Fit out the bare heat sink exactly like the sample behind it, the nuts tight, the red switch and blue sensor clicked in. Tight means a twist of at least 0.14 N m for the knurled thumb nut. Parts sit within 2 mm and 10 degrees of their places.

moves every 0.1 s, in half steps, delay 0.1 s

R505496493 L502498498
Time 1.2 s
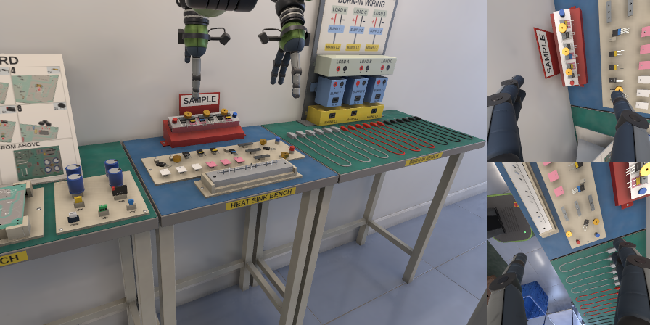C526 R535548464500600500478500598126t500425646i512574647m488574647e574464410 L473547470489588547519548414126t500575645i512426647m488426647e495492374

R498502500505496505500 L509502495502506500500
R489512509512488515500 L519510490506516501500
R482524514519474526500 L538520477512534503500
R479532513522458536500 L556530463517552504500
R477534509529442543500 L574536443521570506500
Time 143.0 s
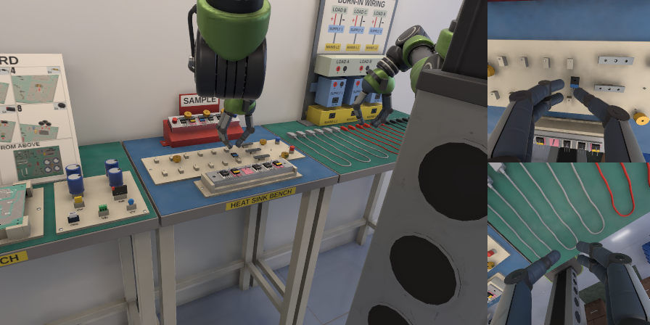C526 R604574480500600500600500497024t500479646i512520647m488520647e601528397 L504591462495600498590506543011t500514644i512486646m488486646e499523370

L504512498t500503501i500498501m500498501
L500508498i500498501
L500506496
hold
hold
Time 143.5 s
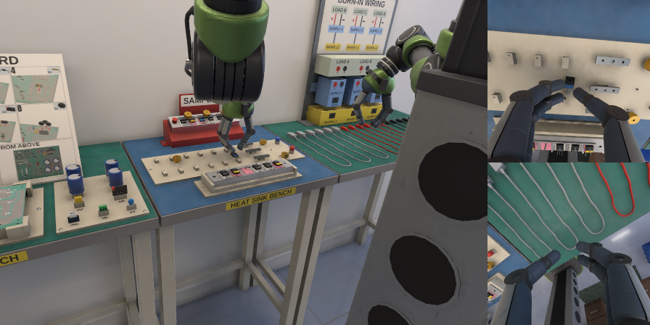C526 R604574481500600500600500497024t500479646i512520647m488520647e601528397 L505593462500600500589500546014t500516645i512485646m488485646e499523369

L500500498
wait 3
L500504496500504500500
L502508496500508500500
L500512496500508500500
L500514496
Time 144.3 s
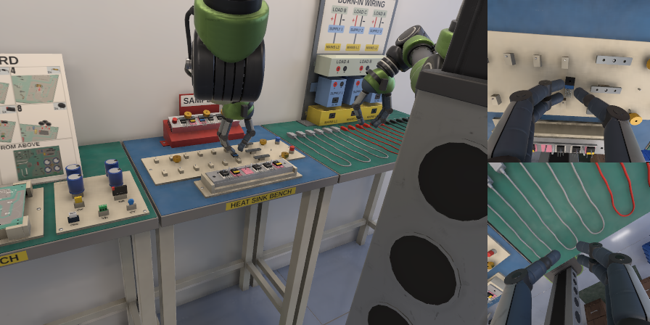C526 R604574480500600500600500497024t500479646i512520647m488520647e601528397 L505594462500600500590500543014t500516645i512485646m488485646e499523370

L500514496
L500510498
hold
hold
hold
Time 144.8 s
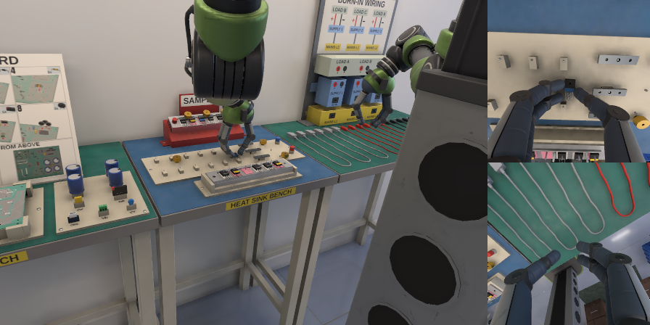C526 R604574480500600500600500497024t500479646i512520647m488520647e601528397 L505597462500600499591501542014t500516645i512485646m488485646e499523370

Lt500497500i500503500m500503500
Lt500496500i500504500m500504500
Li500504500m500504500
Lt500496500i500504500m500504500
Lt500496500i500504500m500504500
Lt500496500i500504500m500504500
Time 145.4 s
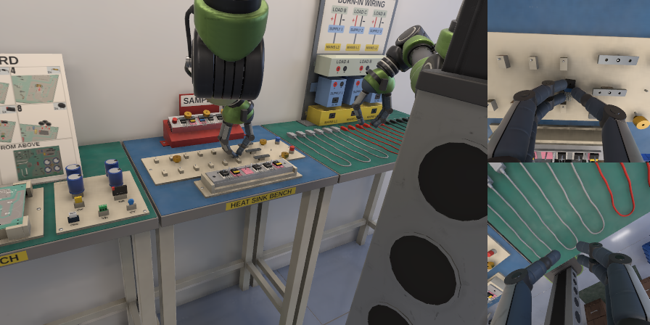C526 R604574480500600500600500497024t500479646i512520647m488520647e601528397 L505597462500600500591501542004t500511645i512490647m488490646e499523370

Lt500496500i500505500m500505500
Lt500496500i500505500m500505500
Lt500499500i500501500m500501500
Lt500497498i500503498m500501499
Lt500496497i500504497m500501498
Li500504498
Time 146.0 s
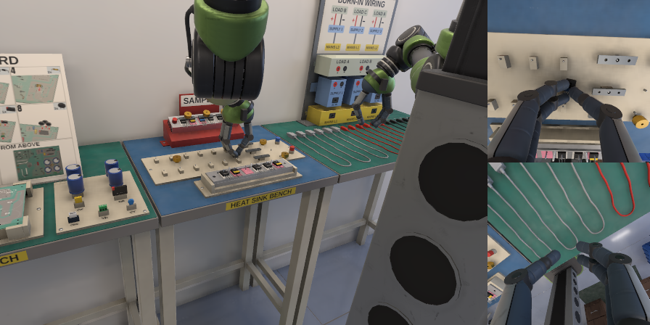C526 R604574480500600500600500497024t500479646i512520647m488520647e601528397 L505597462500600500591500542000t500509645i512492647m488495646e499523370

hold
hold
hold
L500498496
L500494496
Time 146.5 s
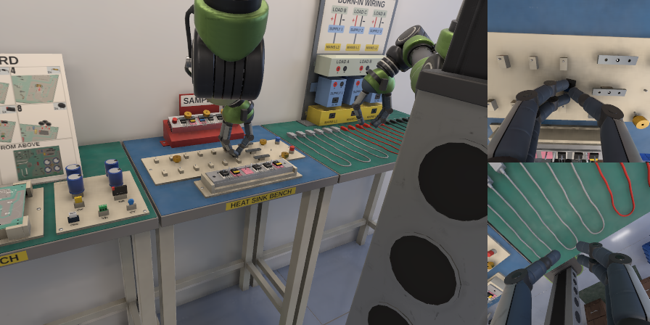C526 R604574480500600500600500497024t500479646i512520647m488520647e601528397 L505597462500600500591501542000t500509644i512491647m488496645e499523370

L500490498
L500484498
L500480496
L501474488
L503470477500498500500
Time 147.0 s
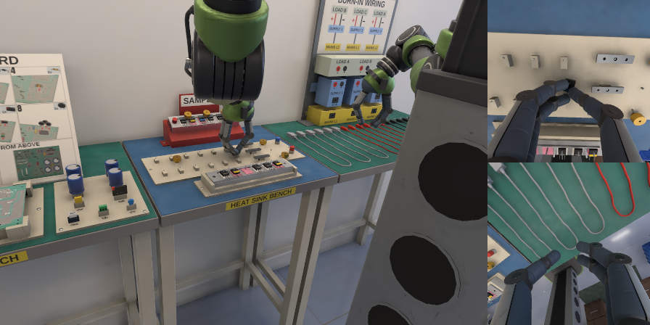C526 R604574481500600500600500497024t500479646i512520647m488520647e601528397 L505594461500600500591501542000t500508644i512491647m488496645e499523369

L510466450500494500500
L517464425500490500500
L522466399500488498500
L525466388500486500500
L525476388500486500500
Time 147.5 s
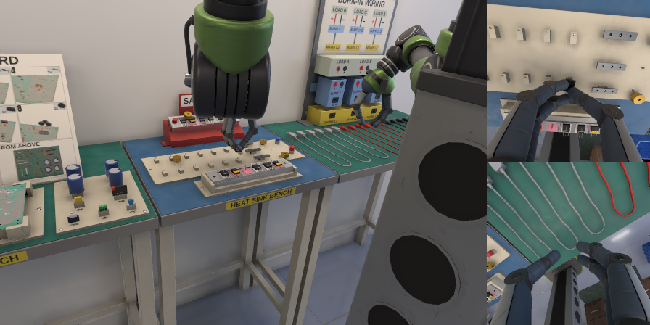C526 R604574480500600500600500497024t500479646i512520647m488520647e601528397 L508587448500600500588500548000t500508644i512491647m488496645e501528351

L524486396500488500500
L518494415500490498500
L514498434500492500500
L509502457500494500500
L507504471
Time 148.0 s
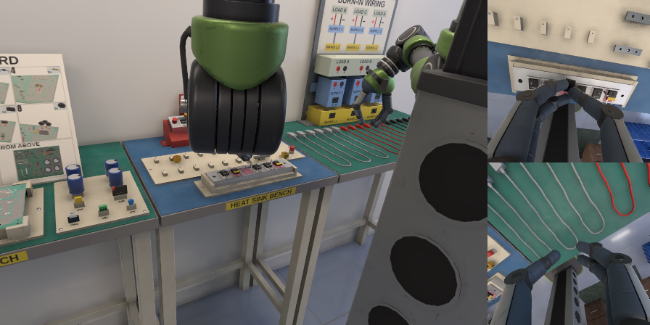C526 R604573480500600500600500497024t500479646i512520647m488520647e601528397 L512584429500600500584500555000t500508644i512491647m488496645e503528332

L502504486
L501504494
L500504498
hold
hold
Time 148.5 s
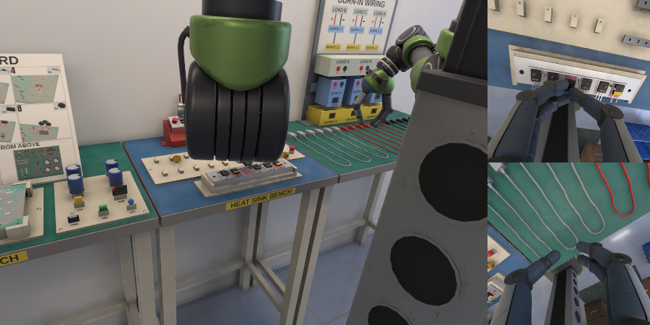C526 R604574480500600500600500497024t500479646i512520647m488520647e601528397 L513586426500600500583500555000t500508644i512491647m488496645e503528330

L500500498
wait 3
L502500498500498500500
L502502498500496500500
L502504498
L502506498
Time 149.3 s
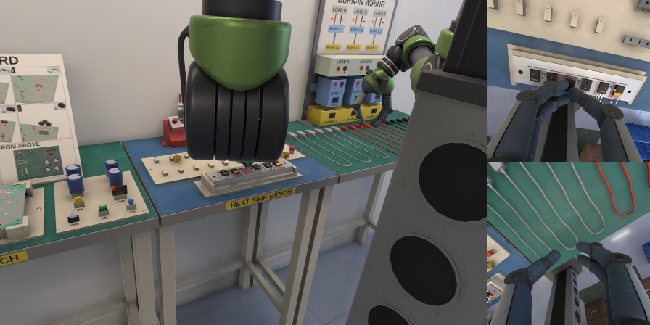C526 R604574480500600500600500497024t500479646i512520647m488520647e601528397 L513586426500600500582500557000t500508644i512491647m488496645e503528330

L500506498
L500506498
hold
hold
hold
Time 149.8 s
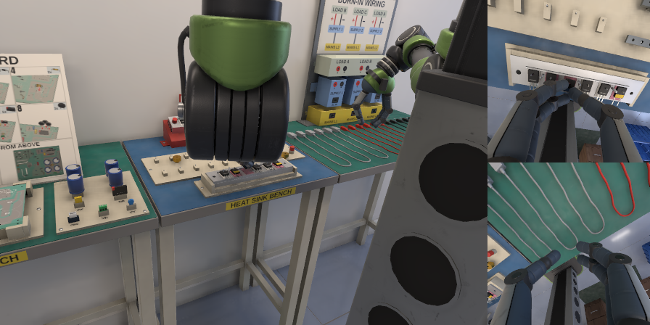C526 R604574480500600500600500497024t500479646i512520647m488520647e601528397 L513587426500600500582500557000t500508644i512491647m488496645e503528330

L500500498
hold
L500502498
hold
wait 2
L500504498
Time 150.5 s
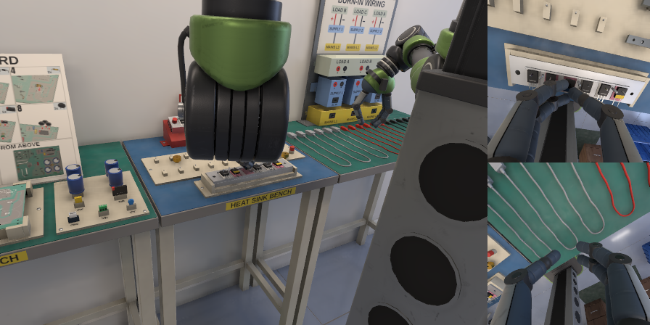C526 R604574480500600500600500497024t500479646i512520647m488520647e601528397 L513588426500600500582500557000t500508644i512491647m488496645e503528330

L500508498
L500510498
L500510498
hold
hold
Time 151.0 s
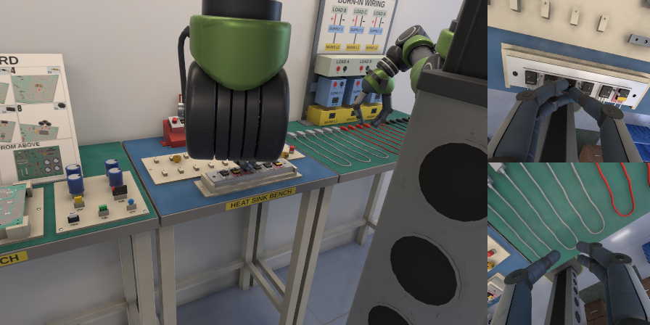C526 R604574480500600500600500497024t500479646i512520647m488520647e601528397 L513590426500600500582500557000t500508644i512491647m488496645e503528330

L500500498
hold
hold
hold
Lt500498499i500504498m500499500
Lt500502500i500499499m500495501
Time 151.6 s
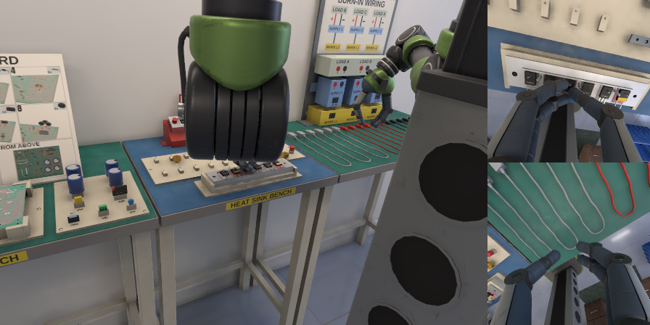C526 R604574480500600500600500497024t500479646i512520647m488520647e601528397 L513590426500600500582500557000t500508644i512491647m488496645e503528330

Lt500507501i500495500m500491502
Lt500508501i500494500m500490502
hold
Lt500506501
Lt500505501
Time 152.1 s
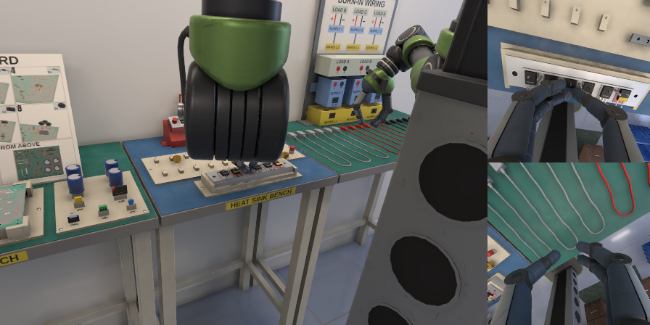C526 R604573480500600500600500497024t500479646i512520647m488520647e601528397 L513590426500600500582500557011t500514645i512486647m488486647e503528330

Lt500504501
L500498500t500503501
L500496500t500502501
L500494498
L500494498
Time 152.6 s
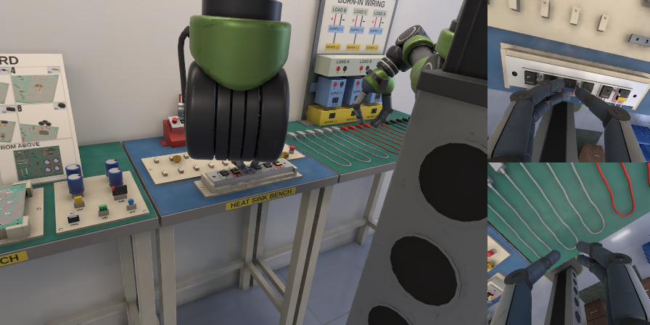C526 R604573480500600500600500497024t500479646i512520647m488520647e601528397 L513589426500600500582500557016t500518646i512485647m488485647e503528330

L500490498t500500501
L500486498t500499500
L500484500500504500500t500498500
L500482500500510500500t500498499
L500484504500524500500t500498499
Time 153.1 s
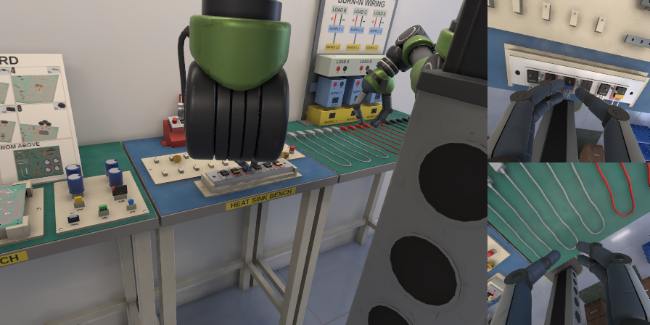C526 R604573480500600500600500497024t500479646i512520647m488520647e601528397 L513587427500600500584500555015t500517646i512485647m488485647e503528331

L503490508500542500500
L503494512506564501500
L506496515516584500500
L508494519525598503500
L508494519527604507500
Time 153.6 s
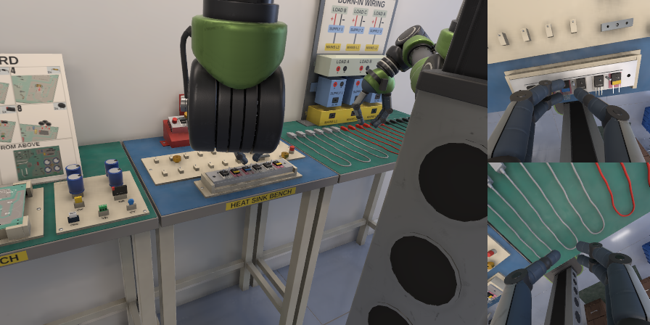C526 R604574481500600500600500497024t500479646i512520647m488520647e601528397 L514585430500600508600499509014t500516645i512485647m488485647e502529338

L508494519529606511500
L508494519530606515500
L509494521530606519500
L509494521531604525500
L509494521532602528500
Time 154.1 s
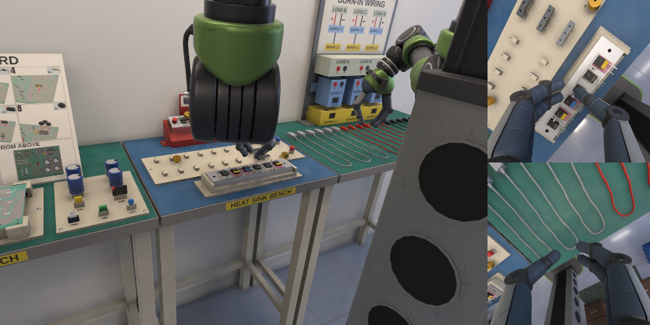C526 R604574480500600500600500497024t500479646i512520647m488520647e601528397 L516584435504596529576517437014t500516645i512485647m488485647e502528344

L508496519534600532500
L508496519531598537500
L508496519527598541500
L509496521522596546500
L509498523516596548500
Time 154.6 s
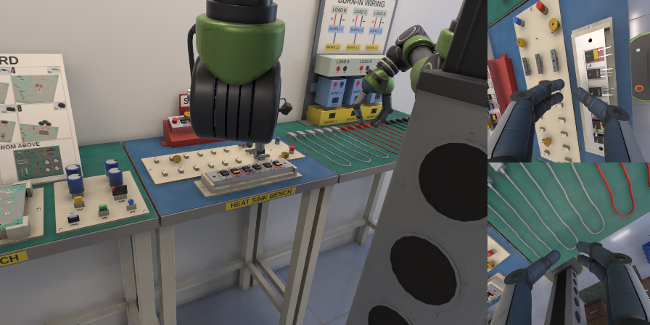C526 R604573480500600500600500497024t500479646i512520647m488520647e601528397 L518583440507588546506546411014t500516645i512485647m488485647e503528344

L509498523504596548500
L509500525492596549500
L509502525482598548500
L509504525479598547500
L509504525477600543500
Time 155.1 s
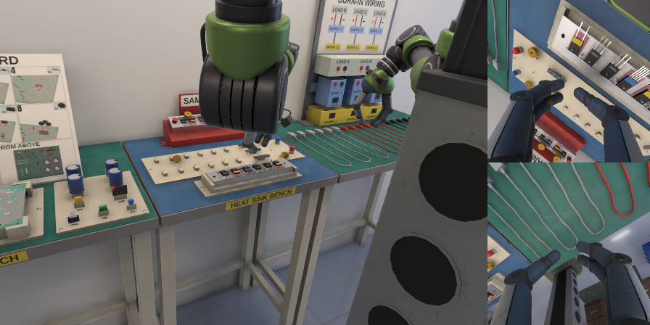C526 R604574481500600500600500497024t500479646i512520647m488520647e601528397 L520584446507593537431531434014t500516645i512485647m488485647e506527354

L509508523476602537500
L507510523476604533500
L507512523475604529500
L507512525477604525500
L509514525476606519500
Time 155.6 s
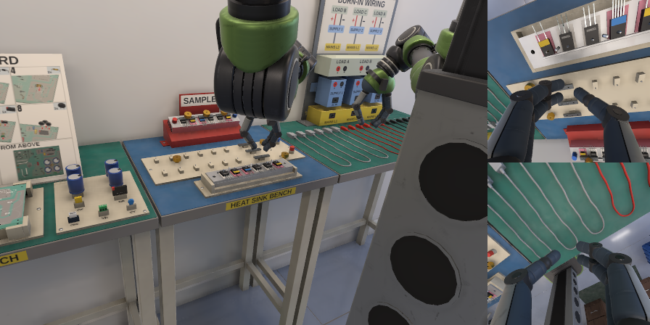C526 R604574480500600500600500497024t500479646i512520647m488520647e601528397 L521587452503599515400503501014t500516645i512485647m488485647e510525361

L509514523478606515500
L507512523481604510500
L504512520487596508500
L504508518494586503500
L503506512498572500500
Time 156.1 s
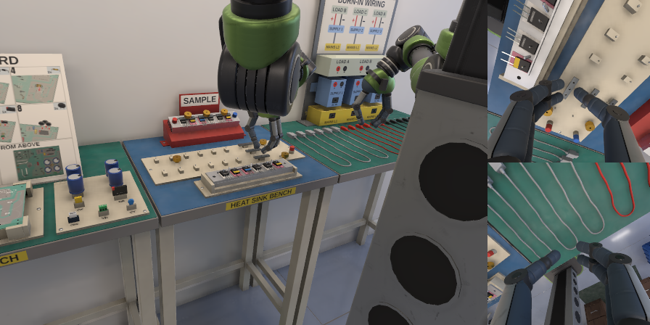C526 R604574481500600500600500497024t500479646i512520647m488520647e601528397 L523590457500600500428500569014t500516645i512485647m488485647e510525363

L503504510502558500500
L503504506502540500500
L502506504502524500500
L500506500500512498500
L500508498
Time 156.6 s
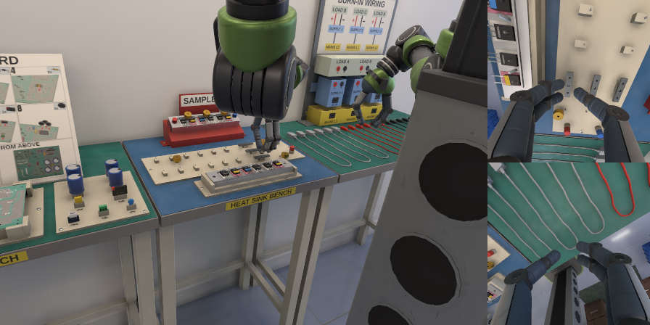C526 R604574480500600500600500497024t500479646i512520647m488520647e601528397 L524591459500600500452500587014t500516645i512485647m488485647e509525361

L500506498500502500500
hold
hold
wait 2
L500504496
L500508496
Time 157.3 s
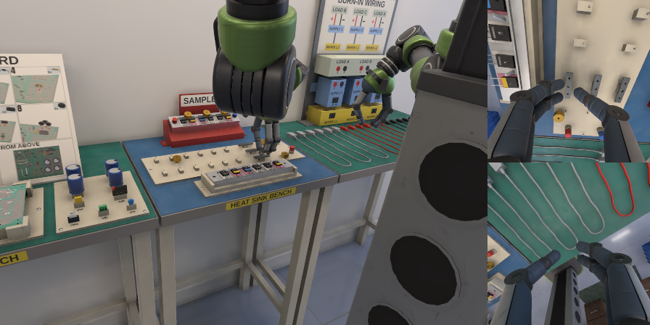C526 R604574480500600500600500497024t500479646i512520647m488520647e601528397 L524592459500600500452500588014t500516645i512485647m488485647e509525361

L500512496
L500512496
L500510498
L500508498
L500504498
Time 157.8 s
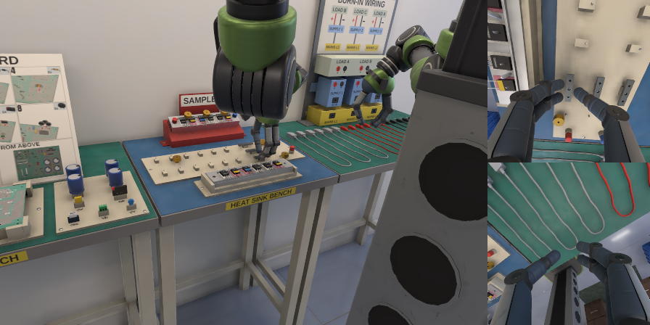C526 R604574480500600500600500497024t500479646i512520647m488520647e601528397 L524595458500600500452500588014t500516645i512485647m488485647e509525361

hold
hold
Lt500496500i500504500m500504500
Lt500495500i500505500m500505500
Lt500495500i500505500m500505500
Lt500495500i500505500m500506500
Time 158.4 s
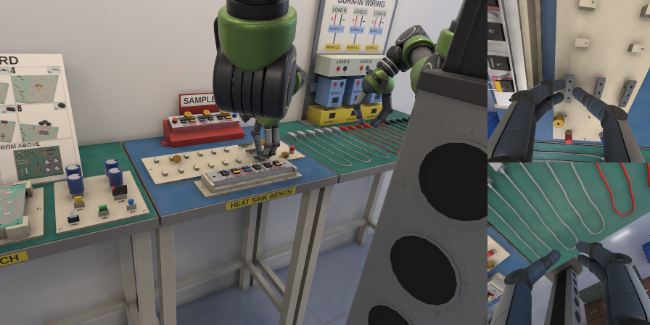C526 R604574480500600500600500497024t500479646i512520647m488520647e601528397 L524595458500600500452500588007t500513645i512488647m488488647e509525361

Lt500495500i500505500m500505500
Lt500495500i500505500m500506500
Lt500499499i500501499m500502499
Lt500495498i500504498m500505498
Li500504498
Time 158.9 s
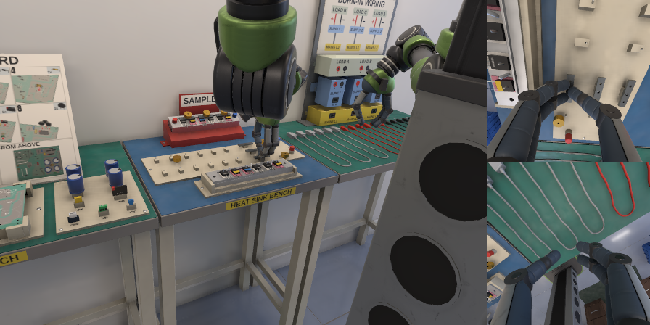C526 R604574480500600500600500497024t500479646i512520647m488520647e601528397 L524595458500600500452500588000t500507645i512493646m488494647e509525361

hold
hold
hold
L500498498
L500494498
L500492498
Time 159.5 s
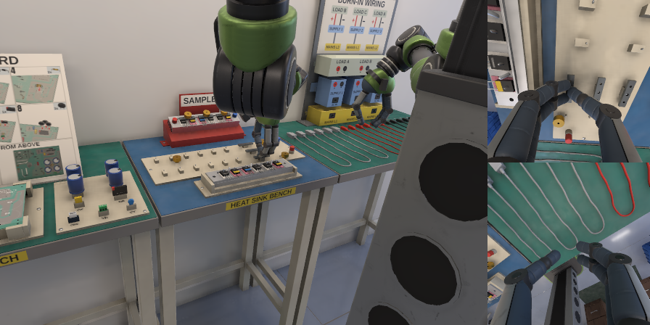C526 R604574480500600500600500497024t500479646i512520647m488520647e601528397 L524595458500600500452500588000t500507645i512494646m488494646e509525361

L500486498
L500482496
L497478490
L494474481
L487470461
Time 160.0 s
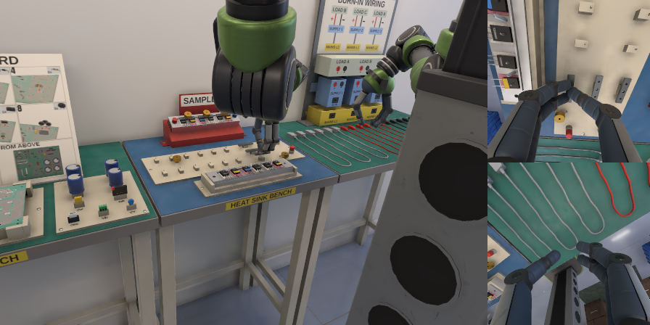C526 R604574481500600500600500497024t500479646i512520647m488520647e601528397 L524591457500600500452500588000t500507645i512494646m488494646e509526359

L481466442
L474470418
L471474407500502500500
L471484405
L474490414
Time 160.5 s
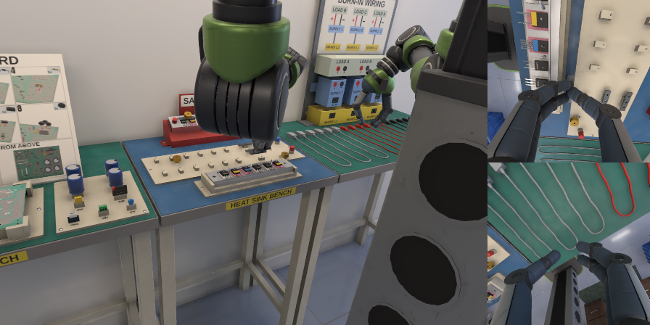C526 R604573480500600500600500497024t500479646i512520647m488520647e601528397 L518585441500600500453500588000t500507645i512494646m488494646e504528342

L478494430
L484496448
L488500465
L493504479
L497506488
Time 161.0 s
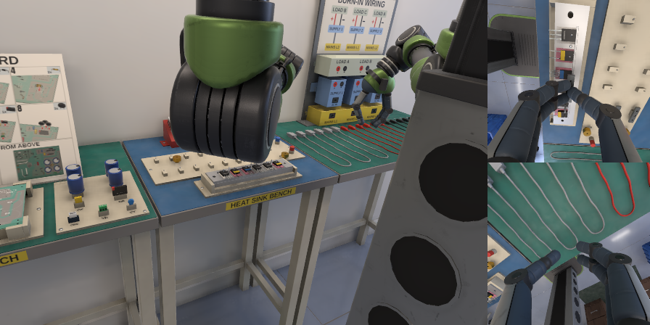C526 R604574480500600500600500497024t500479646i512520647m488520647e601528397 L515585431500600500453500588000t500507645i512494646m488494646e501528332

hold
hold
L500502498
hold
hold
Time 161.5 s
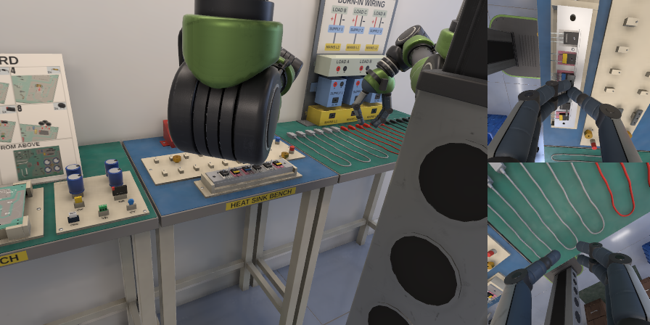C526 R604574480500600500600500497024t500479646i512520647m488520647e601528397 L515586430500600500453500588000t500507645i512494646m488494646e501528331

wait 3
L502500498
hold
L502504498500498500500
L502504498
L502506498
L500506498
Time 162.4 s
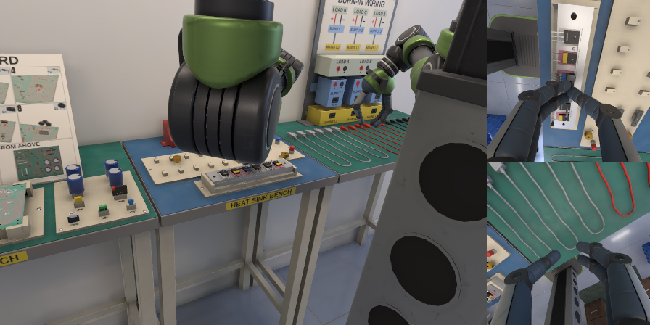C526 R604574480500600500600500497024t500479646i512520647m488520647e601528397 L515586430500600500452500588000t500507645i512494646m488495646e501528332

hold
hold
hold
L500502498
L500504498
L500504498
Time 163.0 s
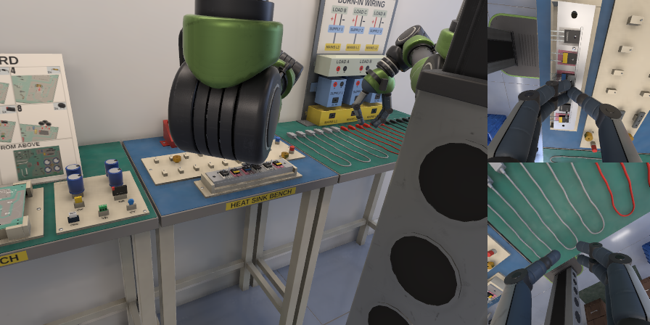C526 R604574480500600500600500497024t500479646i512520647m488520647e601528397 L515587430500600499452500588000t500507645i512494646m488495646e501528332

L500504498
hold
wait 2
Lt500497499i500502499m500502499
Lt500502500i500497500m500497500
Lt500507500i500492500m500492500
